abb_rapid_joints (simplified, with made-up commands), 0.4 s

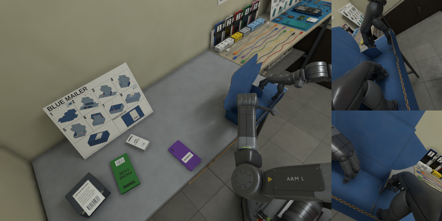R joints 17 41 -42 118 15 -60 54, 434 -146 839, 13 20 -97, 99 7 15, 57, tips 15 12 124, 21 84 126, 4 84 125, -12 84 122, -28 86 109. L joints 38 25 -55 96 57 -63 -21, 422 12 817, 0 -1 -100, -33 95 -1, 62, tips 15 -8 124, 21 -84 125, 4 -84 125, -12 -84 122, -27 -87 109. Torso joints 338. Base. Camera 177 598 1575, 57 -31 -76, -62 -78 -14
T_ROB_R: MoveAbsJ [17.5,40.8,-41.8,117.6,14.5,-60.4,53.9], v10, fine, tool0;
T_ROB_R: g_MoveTo 57.4;
T_ROB_R: Set_thumb [15.1,11.7,124.5];
T_ROB_R: Set_index [20.6,84.2,125.6];
T_ROB_R: Set_middle [4.3,84.0,125.3];
T_ROB_R: Set_ring [-12.3,84.3,122.0];
T_ROB_R: Set_little [-27.5,85.9,108.8];
T_ROB_L: MoveAbsJ [38.0,25.0,-55.3,95.5,56.8,-62.6,-21.0], v10, fine, tool0;
T_ROB_L: g_MoveTo 61.5;
T_ROB_L: Set_thumb [15.3,-7.6,124.3];
T_ROB_L: Set_index [20.8,-83.9,125.4];
T_ROB_L: Set_middle [3.8,-84.5,125.0];
T_ROB_L: Set_ring [-12.4,-84.4,121.8];
T_ROB_L: Set_little [-27.3,-87.4,109.2];
Set_torso [338.3];
Set_base [0.0,0.0,0.0];

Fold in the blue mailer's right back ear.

T_ROB_R: MoveAbsJ [20.1,32.9,-44.7,114.7,8.4,-64.3,53.9], v150, fine, tool0;
T_ROB_R: g_MoveTo 59.6;
T_ROB_R: Set_thumb [15.1,9.4,124.4];
T_ROB_R: Set_index [21.5,84.2,124.6];
T_ROB_R: Set_middle [4.3,84.7,125.4];
T_ROB_R: Set_ring [-12.2,84.9,121.9];
T_ROB_R: Set_little [-27.5,86.5,108.7];
T_ROB_L: MoveAbsJ [37.4,25.0,-55.7,94.8,56.6,-61.9,-21.7], v20, fine, tool0;
T_ROB_L: g_MoveTo 46.8;
T_ROB_L: Set_thumb [14.3,-12.7,124.3];
T_ROB_L: Set_index [21.2,-84.8,125.3];
T_ROB_L: Set_middle [3.8,-84.2,125.9];
T_ROB_L: Set_ring [-12.4,-84.6,121.8];
Set_base [0.0,-0.1,0.0];
